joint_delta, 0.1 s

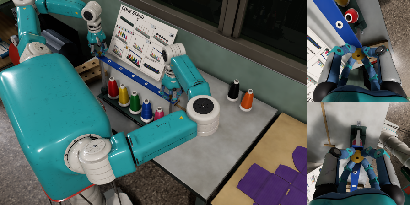R joints 92 33 -72 91 -84 92 101, 444 -51 271, 0 -1 -100, -91 41 0, 20, tips 0 -19 123, 15 0 121, 0 15 121, -19 0 122. L joints 57 97 -49 130 -77 86 -101, 327 379 271, 0 -1 -100, -86 -50 0, 20, tips 0 15 122, 17 0 123, 0 -18 122, -16 0 123. Torso joints 502. Base. Camera -66 -719 1116, 37 58 -72, 84 -54 -1

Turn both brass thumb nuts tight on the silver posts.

R507502492498509492767485t500523486i476499484m498474483r532500478 L488496517501497507234486t500484491i473500483m500525485r526500483 B500500500
